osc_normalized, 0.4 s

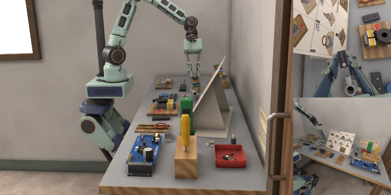R 479 -115 169, 8 -51 -86, -99 -15 0, 23. Base. Camera 519 -1874 556, -16 95 -28, 99 15 -5

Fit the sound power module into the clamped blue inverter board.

[0.000, 0.000, 0.000, 0.000, 0.000, 0.000, 1.00, -0.069, -0.332, 0.000]
